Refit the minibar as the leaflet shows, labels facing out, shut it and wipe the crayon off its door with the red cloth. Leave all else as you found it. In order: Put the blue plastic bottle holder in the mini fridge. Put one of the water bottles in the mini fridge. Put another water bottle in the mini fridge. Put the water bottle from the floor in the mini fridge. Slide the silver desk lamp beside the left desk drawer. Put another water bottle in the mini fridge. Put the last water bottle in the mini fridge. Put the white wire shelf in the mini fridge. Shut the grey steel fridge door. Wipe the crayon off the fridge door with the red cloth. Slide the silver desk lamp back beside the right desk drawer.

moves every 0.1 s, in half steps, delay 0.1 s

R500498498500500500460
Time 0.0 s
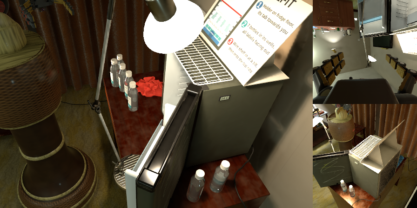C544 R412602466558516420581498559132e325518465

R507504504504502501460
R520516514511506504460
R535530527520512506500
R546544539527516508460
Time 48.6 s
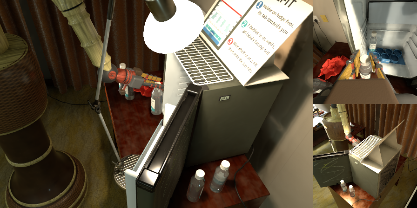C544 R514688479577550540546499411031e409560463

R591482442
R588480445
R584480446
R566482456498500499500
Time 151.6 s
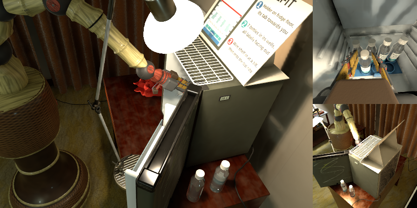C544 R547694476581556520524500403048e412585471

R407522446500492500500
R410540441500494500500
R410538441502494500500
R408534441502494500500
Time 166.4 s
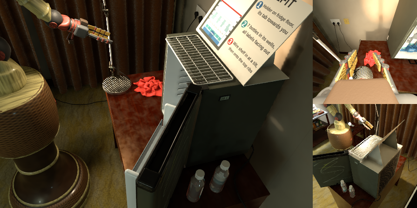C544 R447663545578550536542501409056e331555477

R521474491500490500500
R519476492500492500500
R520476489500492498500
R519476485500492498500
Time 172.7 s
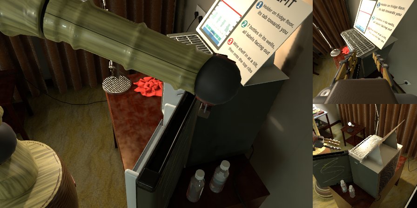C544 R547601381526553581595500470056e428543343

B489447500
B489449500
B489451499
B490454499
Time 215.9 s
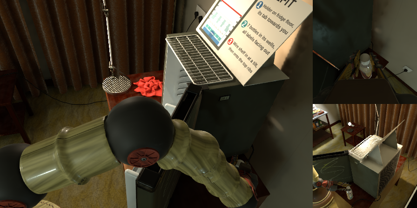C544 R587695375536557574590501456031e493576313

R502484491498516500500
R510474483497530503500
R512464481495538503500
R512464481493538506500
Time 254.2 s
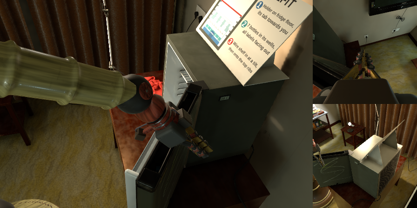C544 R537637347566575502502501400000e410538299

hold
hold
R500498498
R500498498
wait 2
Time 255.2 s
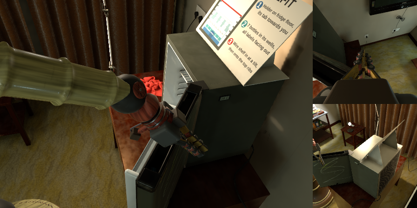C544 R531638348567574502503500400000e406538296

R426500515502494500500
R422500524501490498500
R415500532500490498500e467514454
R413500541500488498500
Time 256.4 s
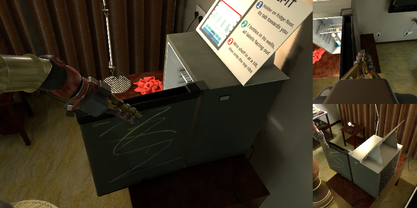C544 R487638383570570517524500403000e407541284

R465496595501492498500
R471496597501494498500
R480496599503496497500
R488496597503498495500
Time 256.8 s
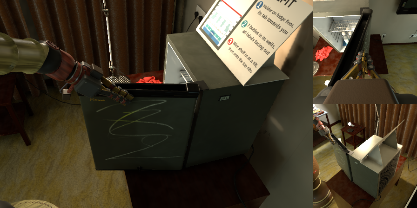C544 R481638403570568520527500404000e412540299

R498496597503498495500
R506494597503498493500
R514494597504498493500
R522494595504500493500
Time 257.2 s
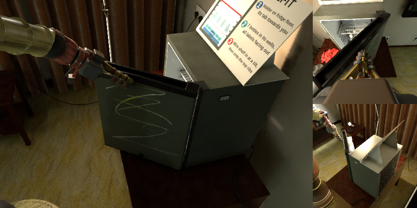C544 R482638424573565521528500404000e415541318

R533494591504500493500
R541494589504498491500
R548494583504498491500
R553494576504498491500
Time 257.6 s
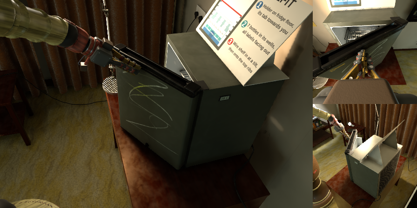C544 R490638443576561521527500404000e419546336

R554494565504498491500
R554494555504498493500
R552494547504498493500
R550492540
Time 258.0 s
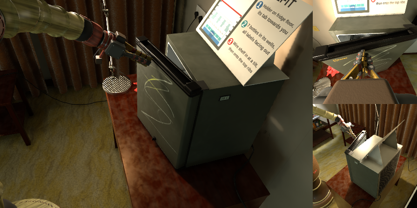C544 R501637456579557523528500404000e423551348

R546494530503500493500
R538494524
R521496511
hold
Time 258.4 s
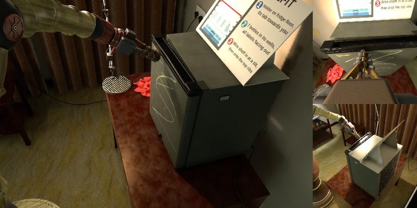C544 R508638462581555523527500404000e426554353

hold
hold
hold
R501498498
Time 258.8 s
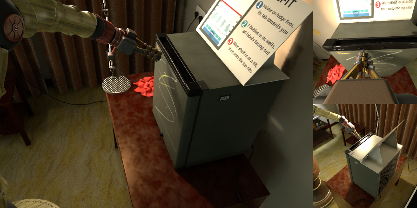C544 R508637462581554523528501404000e426554353

R490498494
R468496487
R450502469502496500500
R440516446501490498500
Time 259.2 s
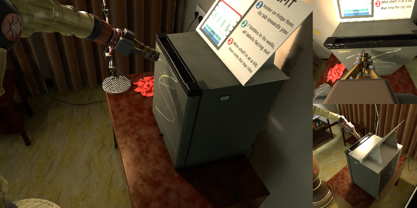C544 R503638460581554524528501404000e424552350

R448530426501486498500
R462542414501482498500
R473548410501478498500
R476552407500478498500
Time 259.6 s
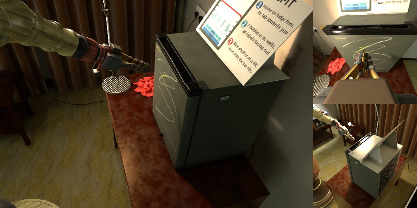C544 R494646444578551536541501409000e420548336

R474550407500478498500
R472552408500478498500
R473550410501478498500
R473548412501480498500
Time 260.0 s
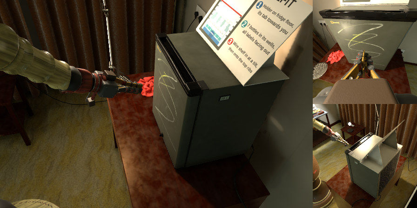C544 R489656426572549548555501416000e418548321

R478540423500482500500
R482532442500486500500
R490518465500492500500
R496508482
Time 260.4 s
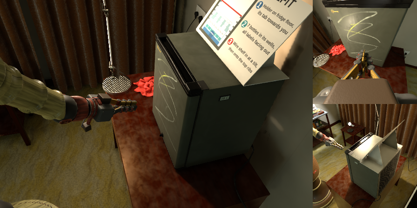C544 R485663415567548556563501423000e416550312

hold
R500496498500500500500
hold
R499496496
hold
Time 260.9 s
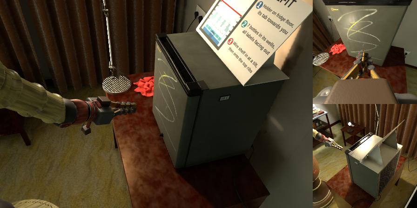C544 R485664414567549556564501423000e416550310

hold
B499504498
B499509496
B498514494
B498518493
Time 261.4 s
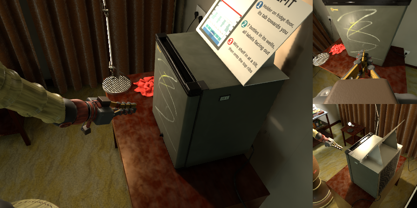C544 R484664414567549556563501422000e414550313

B497523491
B497528489
B496532487
B496536485
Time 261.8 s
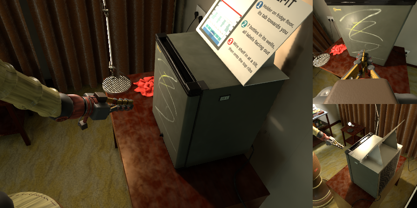C544 R481664419569549554561501421000e409550318

B495540484
B495544482
B495547481
B494550480
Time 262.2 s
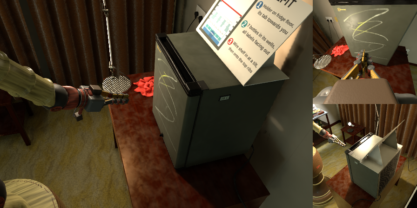C544 R475664429571549550557501418000e397550334

B494553479
B494556477
B494558476
B493559476
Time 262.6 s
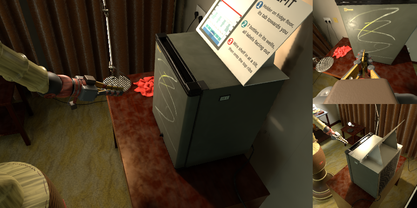C544 R469664441574549546552501415000e385550351

B493561476
B493562475
B493562474
B493562474
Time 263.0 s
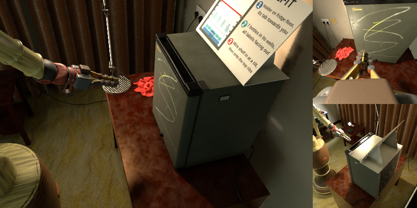C544 R463664455577549540546501411000e372550372

B493563475
B493562475
B493561475
B494560476
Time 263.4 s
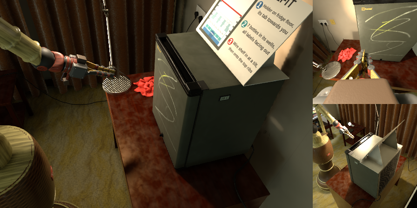C544 R457664470580549535539501408000e361550393

B494558477
B494556478
B494553478
B494551479
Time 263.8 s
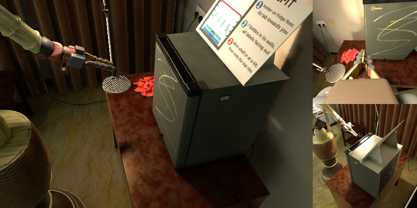C544 R453664484582549529533501406000e352550413

B494548480
B495544482
B496540484
B496537485
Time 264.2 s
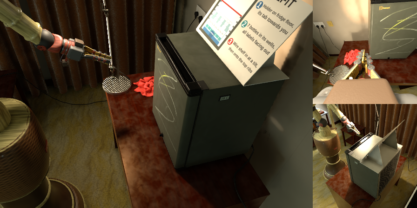C544 R451664494584549525528501404000e347550426

B496533487
B496529488
B497524490
B498519492
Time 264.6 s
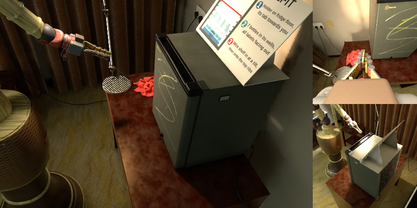C544 R449664503585549522525501403000e343550439

B498514494
B498510496
hold
hold
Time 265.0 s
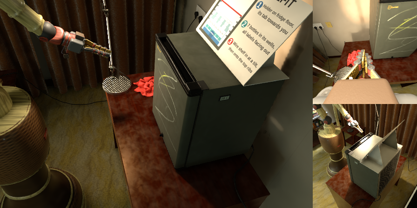C544 R449664507585549520523501403000e341550445

hold
hold
hold
R500500502500492500540
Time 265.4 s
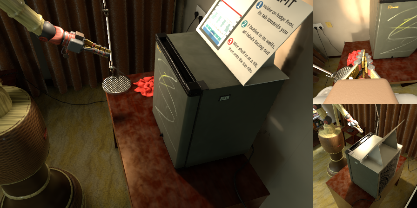C544 R449664507585549520523501403000e341550445

R503502503500484500540
R505504503499474502540
R505504505499468502540
R508510506497466503540
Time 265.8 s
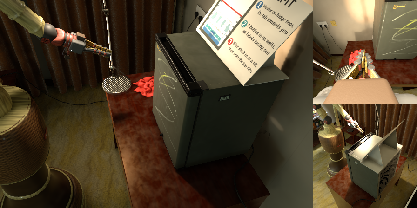C544 R450665508581550531535500406001e339553442

R509514510497470505540
R523528517494478510540
R542548531491488514540
R558566544490494519540
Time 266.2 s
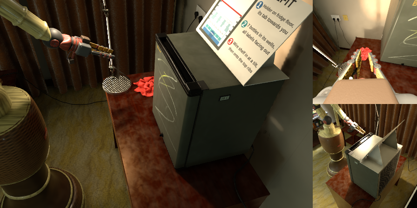C544 R454670512572555543552499415034e344558444

R563572549489498521540
R560570548488498519540
R556568548488498519540
R556568548488498519540
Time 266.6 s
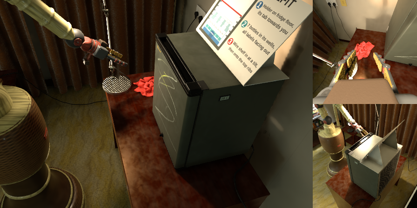C544 R467686522562568539554500416069e364564457

R560566548488498519540
R560568548488498519540
R561568549488498519540
R559568552490498519500
